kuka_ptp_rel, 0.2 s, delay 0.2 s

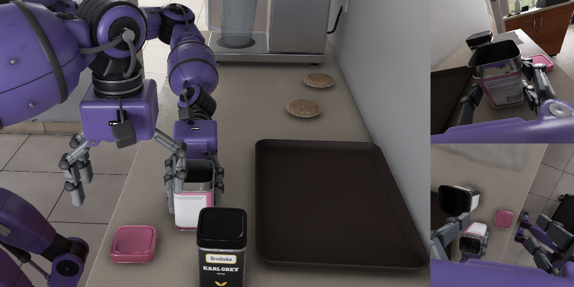R joints 10 108 40 114 112 -100 -55, 447 -360 179, 0 0 -100, -100 -4 0, 128. L joints 102 52 -83 109 -49 8 -55, 526 -205 51, 4 -95 -31, -100 -4 0, 73. Torso joints 377. Camera 592 -901 594, -3 85 -52, 100 4 0

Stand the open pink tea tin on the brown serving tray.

R: PTP_REL {A1 0.03, A2 -0.05, A3 0.03, A4 0.05, A5 -0.01, A6 -0.06, A7 0.04}
L: PTP_REL {A1 0.60, A2 0.22, A3 -0.27, A4 0.30, A5 0.13, A6 -0.17, A7 0.39}
L: GRIP(63.4)
